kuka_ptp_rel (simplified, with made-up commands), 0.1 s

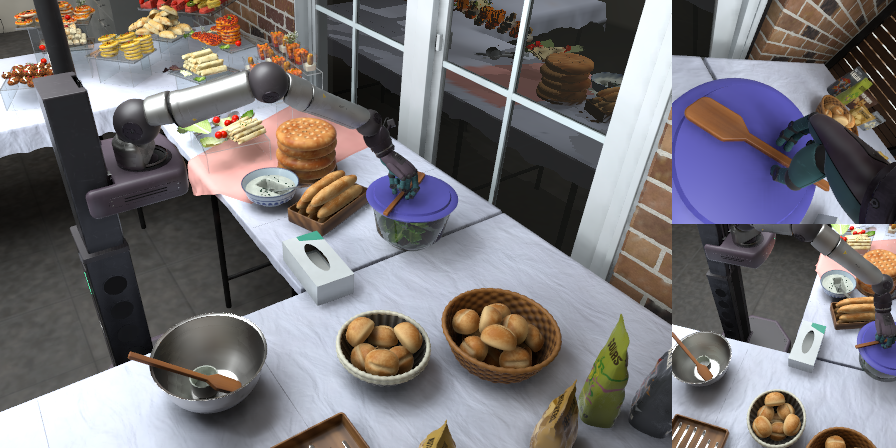R joints 29 73 30 54 -78 48 87, 727 -255 184, 0 0 -100, 50 -87 0, 29, tips 15 24 125, 24 68 126, 6 67 125, -10 40 66, -21 39 59. Torso joints 797. Camera -225 -1435 1128, 43 70 -58, 85 -52 0

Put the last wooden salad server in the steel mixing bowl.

PTP_REL {A1 0.05, A2 -0.08, A3 0.05, A4 -0.02, A5 0.07, A6 0.05, A7 -0.13}
GRIP(12.9)
SET_thumb({thumb_x 0.0, thumb_y 2.7, thumb_z -1.1})
SET_index({index_x 0.0, index_y -1.6, index_z -0.5})
SET_middle({middle_x -0.5, middle_y -1.4, middle_z -0.6})
